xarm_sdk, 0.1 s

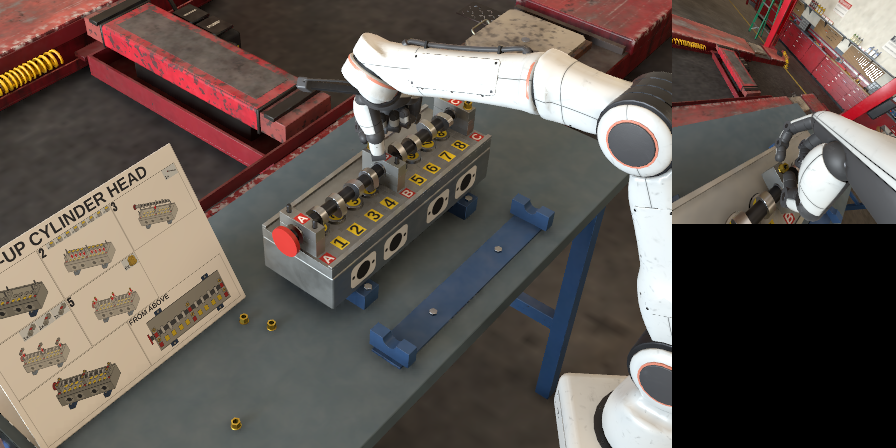R 499 -446 187, 0 0 -100, -12 -99 0, 0, tips 11 52 154, 38 78 156, 9 63 100, -14 60 89, -31 58 80. Base. Camera 478 805 1178, 5 -73 -68, -100 -7 0
arm.set_servo_cartesian([499.1, -446.4, 186.8, 179.9, 0.3, -6.8])
arm.set_gripper_position(0)
arm.move_thumb(10.7, 51.7, 154.4)
arm.move_index(38.5, 78.3, 156.3)
arm.move_middle(9.1, 63.2, 99.5)
arm.move_ring(-14.3, 59.7, 88.6)
arm.move_little(-31.0, 58.4, 80.0)
base.move(0.0, 0.0, 0.0)

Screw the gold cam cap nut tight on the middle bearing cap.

arm.set_servo_cartesian([499.0, -446.4, 186.8, 179.9, 0.3, -6.8])
arm.move_thumb(17.7, 59.7, 152.4)
arm.move_index(33.5, 70.3, 153.3)
arm.move_middle(9.1, 63.2, 99.6)
arm.move_ring(-14.3, 59.7, 88.8)
arm.move_little(-30.5, 58.4, 80.0)
base.move(0.1, -0.1, 0.0)
